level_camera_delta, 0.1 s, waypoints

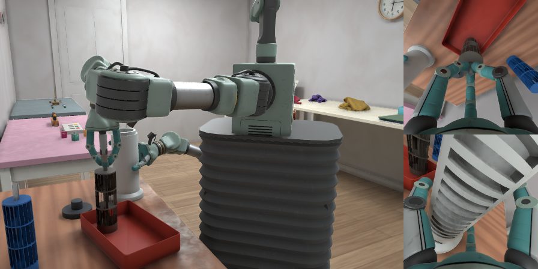R -287 362 1152, -69 14 -71, -72 0 70, 142, tips 0 -82 146, 71 42 146, -71 42 147. L -266 272 883, 0 100 0, 25 0 -97, 6, tips 0 10 146, 10 -5 147, -10 -6 146. Base. Camera 1224, 0 22 98, 100 0 0

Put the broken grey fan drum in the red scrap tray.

R500500500500501500500t500500500i500500500m501500500 L500502499500500500497t500485492i480513485m519511487 B500500499
